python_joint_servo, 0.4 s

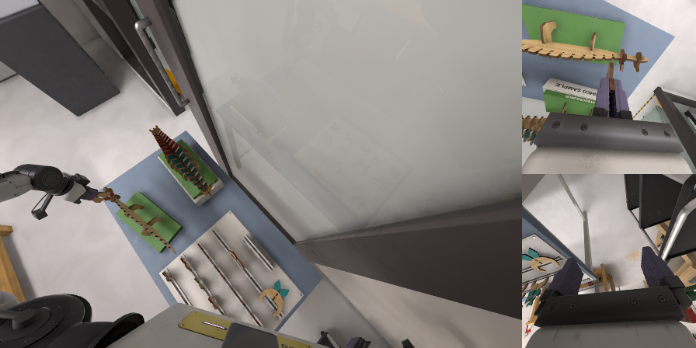R joints -66 21 19 133 -149 87 -140, -23 -370 184, -30 7 -95, -62 -77 14, 94. L joints 31 97 -80 92 97 -41 -31, 247 668 255, 0 0 -100, 40 91 0, 6. Torso joints 683. Camera 215 13 921, 36 9 -93, 24 -97 0
right.servo_j([-1.157, 0.358, 0.323, 2.316, -2.592, 1.522, -2.435])
right.gripper.move(0.094)
left.servo_j([0.542, 1.695, -1.402, 1.611, 1.689, -0.716, -0.543])
left.gripper.move(0.006)
torso.move(0.683)

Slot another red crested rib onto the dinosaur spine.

right.servo_j([-1.157, 0.358, 0.323, 2.316, -2.593, 1.522, -2.435])
left.servo_j([0.517, 1.592, -1.419, 1.474, 1.723, -0.679, -0.561])
left.gripper.move(0.000)
